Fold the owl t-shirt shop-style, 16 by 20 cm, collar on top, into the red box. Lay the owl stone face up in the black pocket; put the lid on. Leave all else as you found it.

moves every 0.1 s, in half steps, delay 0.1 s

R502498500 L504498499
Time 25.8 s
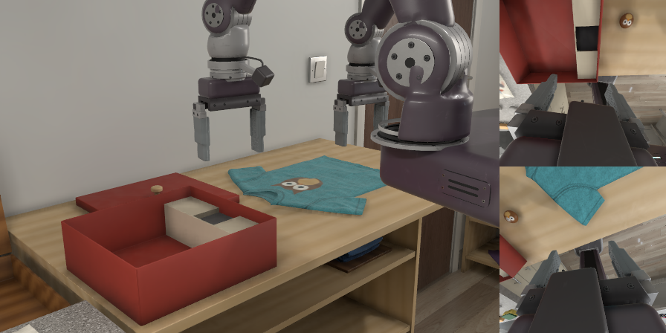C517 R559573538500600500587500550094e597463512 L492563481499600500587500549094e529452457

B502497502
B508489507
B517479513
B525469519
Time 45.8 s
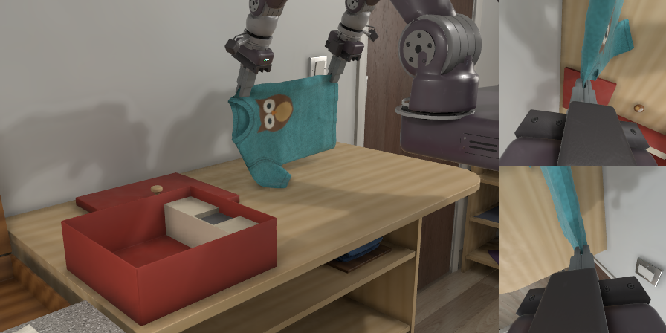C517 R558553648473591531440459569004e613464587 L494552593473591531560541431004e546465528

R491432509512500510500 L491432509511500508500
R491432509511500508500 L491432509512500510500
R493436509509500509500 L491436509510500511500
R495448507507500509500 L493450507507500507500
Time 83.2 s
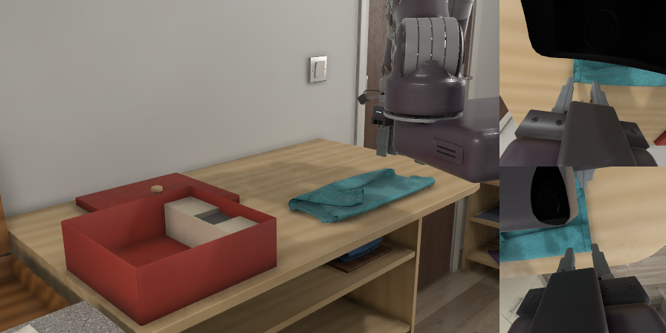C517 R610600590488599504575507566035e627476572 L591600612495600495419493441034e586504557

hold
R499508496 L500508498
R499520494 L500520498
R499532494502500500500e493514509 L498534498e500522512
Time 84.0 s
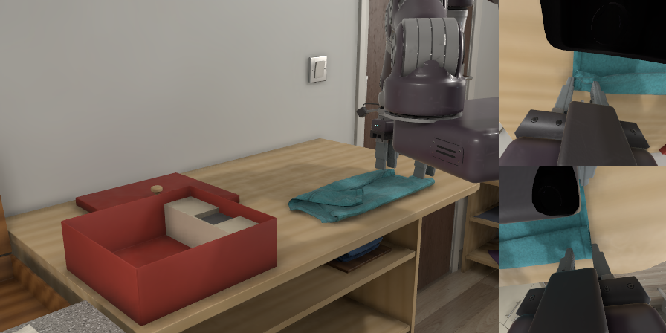C517 R610611590489599504575506566035e624483576 L590610612495600495420493441034e586510560

R501522496 L500520498
R501510496502500502497
R500502498502500500496
Re505506491
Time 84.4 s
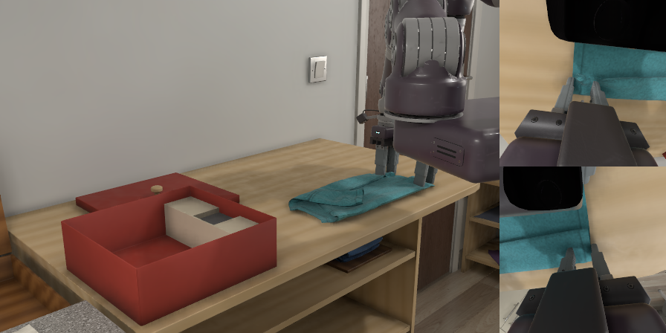C517 R610614589489599505575505566031e623488577 L591614612495600496419493441034e586514560

R500502498500500500503
Re507506493
Re509506491
hold
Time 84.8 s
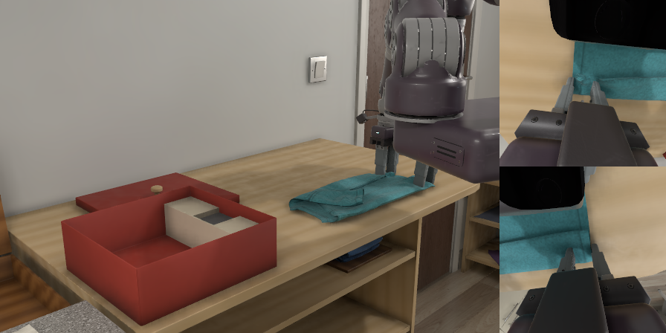C517 R610615589489599505575505566034e623488577 L591614612495600496419493441034e586514560

hold
hold
R497502496500500500491 L497504494500500500490
R495502493500500500490 L493502491500500500490
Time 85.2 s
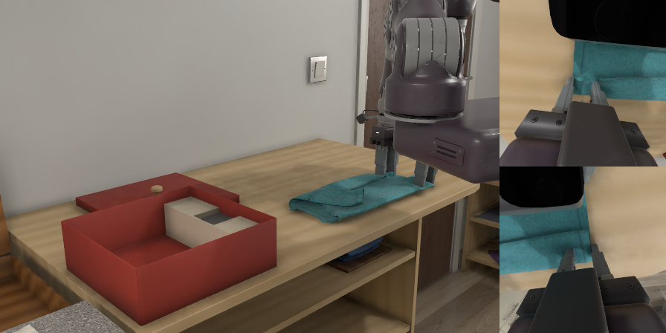C517 R610615589489599505575505566034e623489576 L590614612495600496419493441032e586514560

R493500491500500500491 L490502489498500500493
R491500491500500500490 L490502487498500500490
R493502491500500500493 L492502487500500500491
R493502491500500500493 L492502489500500500493
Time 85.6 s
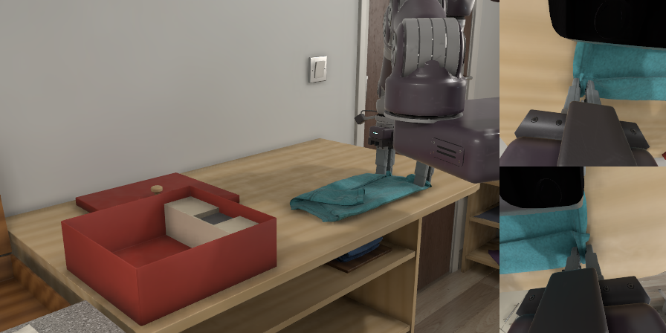C517 R609615588489599505575505566010e622489574 L589614611495600496419493441009e585513560

R495502493500500500495 L493502491
R497502494
hold
hold
hold
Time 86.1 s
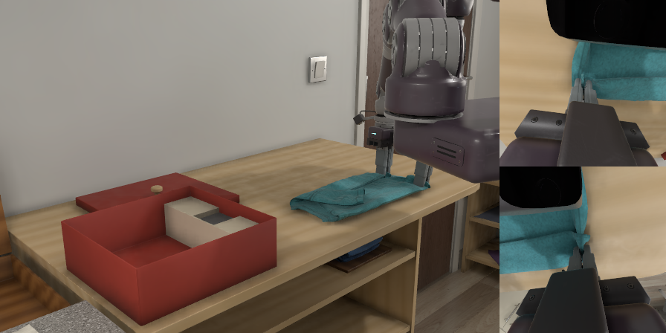C517 R608615587489599505575505566007e621489574 L588614610495600496419494441007e584512560

R497488494502500498500 L495488493
R495472493503500495500 L493472491500498500500
R490456487507500493500 L488456488502498500495
R485446482509500491500 L485446484500496500500
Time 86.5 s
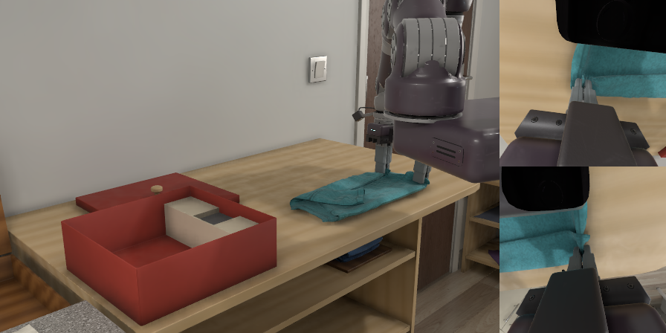C517 R607611587491599506575502566007e621486572 L587610609495600496420494441006e584509559

R483444478511500490500 L483442480500496500500
R480448477508500489500 L478446477
R478452475508500489500 L476450477500498500500
R476454473509500491500 L474452476500496500500
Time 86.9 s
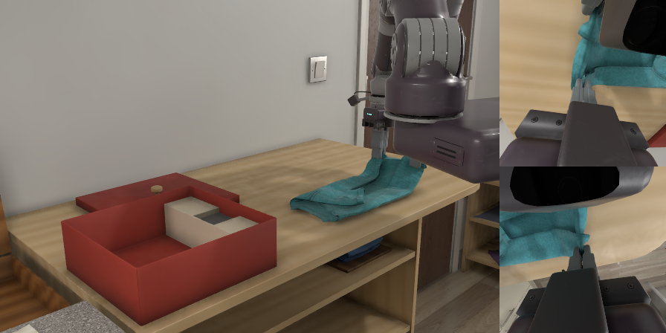C517 R603599583499599513575492565007e619477560 L583598605496600497421494439004e581497556

R473454472505500493500 L472452474500496500500
R471456470 L469454470500496500500
R469458468 L469456468
R469460468 L469458468500498500500
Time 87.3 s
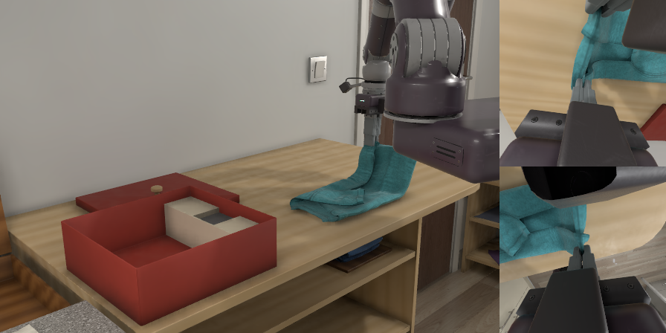C517 R596589577503599517575486565007e617469551 L576589600496600497423495437004e578486551

R467460467498498502500 L465460467500496498500
R464464465 L465462467
R462466463498500502500 L462464465500496500500
R462468463 L460468464
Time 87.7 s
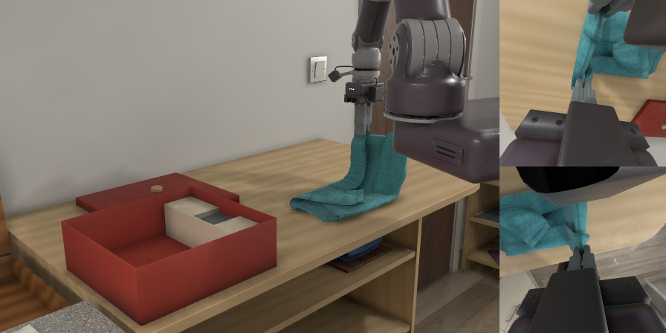C517 R589581570502599516574487566007e617464544 L569580593497600498424496435004e573477544

R460472462 L460472462500498500500
R460480460498500500500 L460476462500496500500
R459488458 L458486460
R460492462498500502500 L460494460500498500500
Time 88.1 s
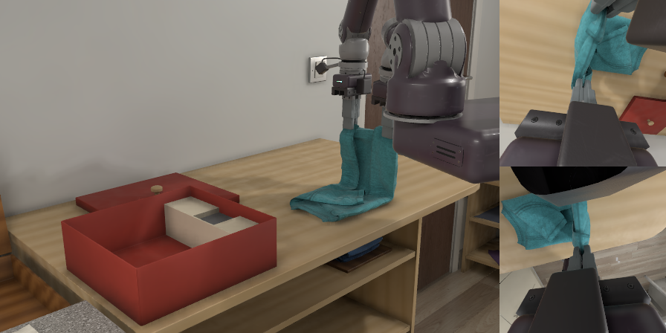C517 R579576562502599516575488565007e616462538 L560575585498600498426497433003e568470538

R474496476 L476496473500498500500
L493496491
hold
hold
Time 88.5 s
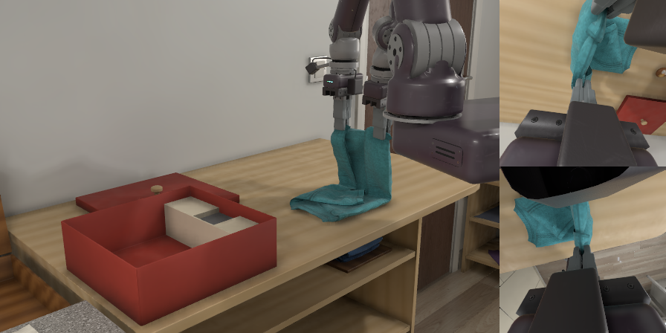C517 R574575558501599515575489565007e613463534 L555575581498600498426497433003e565468534

hold
hold
hold
hold
